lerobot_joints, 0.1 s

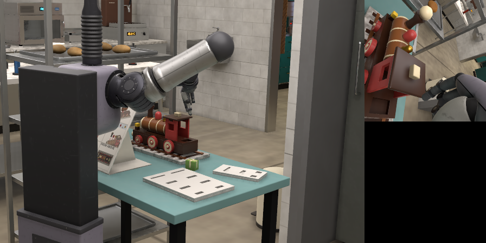R joints 148 52 35 127 -94 -39 29, 456 -119 193, 10 -15 -98, 78 63 -2, 34, tips 13 7 105, 13 72 106, 5 36 62, -9 34 55. Torso joints 828. Base. Camera -1300 -1139 615, 84 50 -22, 52 -86 2
{"j1.pos": 147.9, "j2.pos": 52.3, "j3.pos": 34.8, "j4.pos": 127.4, "j5.pos": -94.1, "j6.pos": -38.9, "j7.pos": 29.0, "grip.pos": 42, "thumb_x.pos": 12.8, "thumb_y.pos": 7.4, "thumb_z.pos": 104.6, "index_x.pos": 13.1, "index_y.pos": 71.6, "index_z.pos": 105.5, "middle_x.pos": 5.0, "middle_y.pos": 36.5, "middle_z.pos": 62.3, "ring_x.pos": -8.5, "ring_y.pos": 33.7, "ring_z.pos": 55.3, "t1.pos": 828.3, "forward.pos": 0.0, "left.pos": 0.0, "turn_left.pos": 0.0}

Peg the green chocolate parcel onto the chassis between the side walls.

{"j1.pos": 139.0, "j2.pos": 67.9, "j3.pos": 36.7, "j4.pos": 122.9, "j5.pos": -68.0, "j6.pos": -40.6, "j7.pos": -19.5, "grip.pos": 42, "thumb_x.pos": 12.9, "thumb_y.pos": 7.2, "thumb_z.pos": 104.6, "index_x.pos": 13.1, "index_y.pos": 70.9, "index_z.pos": 105.5, "middle_x.pos": 4.7, "middle_y.pos": 36.6, "middle_z.pos": 61.8, "ring_x.pos": -8.5, "ring_y.pos": 33.7, "ring_z.pos": 55.4, "t1.pos": 828.5, "forward.pos": 0.0, "left.pos": 0.0, "turn_left.pos": 0.0}
